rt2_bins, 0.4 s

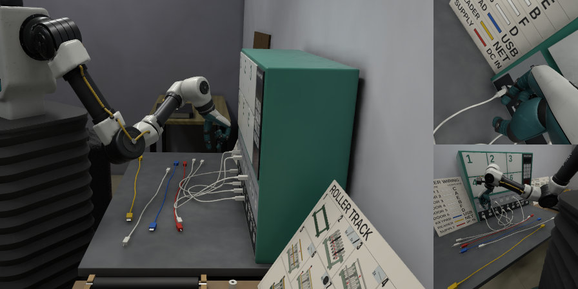R 462 -375 964, -10 3 -99, 93 -34 -11, 12, tips 15 28 124, 15 65 125, 6 44 74, -10 40 66, -22 39 60. Base. Camera -669 -1227 1386, 77 57 -28, 60 -80 2

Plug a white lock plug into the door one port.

0 128 128 128 128 128 128 223 128 128 128 128 128 128 128 128 128 128 128 128 128 128 128 128 128 156
